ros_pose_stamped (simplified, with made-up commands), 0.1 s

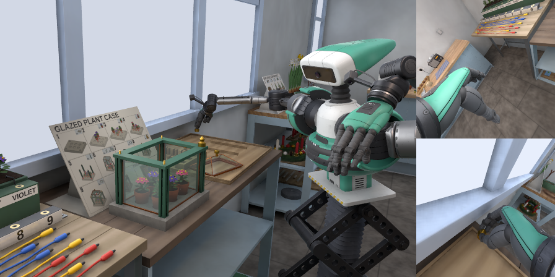R 407 -811 67, 30 -23 -93, -27 -95 15, 7, tips 15 35 124, 24 57 125, 7 57 124, -10 41 57, -21 40 52. L 299 484 302, 0 1 -100, -91 -42 0, 96, tips 15 12 123, 21 -106 124, 4 -106 125, -13 -107 122, -28 -104 102. Base. Camera 753 1176 550, -19 -94 -26, -98 19 5
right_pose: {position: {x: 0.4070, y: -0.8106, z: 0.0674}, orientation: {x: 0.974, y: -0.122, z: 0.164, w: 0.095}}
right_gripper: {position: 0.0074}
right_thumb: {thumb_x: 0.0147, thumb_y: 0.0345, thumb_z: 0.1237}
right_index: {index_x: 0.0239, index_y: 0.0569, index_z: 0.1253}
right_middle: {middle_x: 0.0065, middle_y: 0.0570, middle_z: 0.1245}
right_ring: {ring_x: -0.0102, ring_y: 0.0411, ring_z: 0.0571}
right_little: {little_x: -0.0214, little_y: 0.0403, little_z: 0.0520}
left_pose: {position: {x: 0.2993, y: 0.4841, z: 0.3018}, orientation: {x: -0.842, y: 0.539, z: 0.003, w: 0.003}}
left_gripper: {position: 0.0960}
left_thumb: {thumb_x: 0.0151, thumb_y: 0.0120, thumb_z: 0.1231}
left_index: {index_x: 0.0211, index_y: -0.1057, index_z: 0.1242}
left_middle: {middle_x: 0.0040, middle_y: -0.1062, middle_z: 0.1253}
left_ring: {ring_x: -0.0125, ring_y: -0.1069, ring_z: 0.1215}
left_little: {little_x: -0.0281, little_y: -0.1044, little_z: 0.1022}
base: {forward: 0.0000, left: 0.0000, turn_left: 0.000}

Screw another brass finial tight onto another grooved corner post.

right_pose: {position: {x: 0.3981, y: -0.8085, z: 0.0981}, orientation: {x: 0.974, y: -0.122, z: 0.164, w: 0.095}}
right_gripper: {position: 0.0000}
right_thumb: {thumb_x: 0.0157, thumb_y: 0.0451, thumb_z: 0.1207}
right_index: {index_x: 0.0223, index_y: 0.0505, index_z: 0.1232}
right_middle: {middle_x: 0.0055, middle_y: 0.0530, middle_z: 0.1225}
right_ring: {ring_x: -0.0104, ring_y: 0.0412, ring_z: 0.0567}
right_little: {little_x: -0.0214, little_y: 0.0413, little_z: 0.0510}
left_pose: {position: {x: 0.2995, y: 0.4845, z: 0.3016}, orientation: {x: -0.842, y: 0.539, z: 0.003, w: 0.002}}
